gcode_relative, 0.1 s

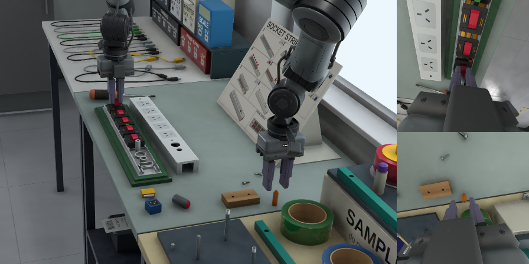R 340 -238 62, 0 0 -100, 100 -1 0, 32. L 100 301 66, 0 0 -100, -100 0 0, 13. Base. Camera -280 -1317 786, 33 83 -44, 94 -34 5

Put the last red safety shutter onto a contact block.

T2 G91 G1 X0.2 Y-0.4 Z-1.5 A0.0 B0.0 C-0.2 S0.5
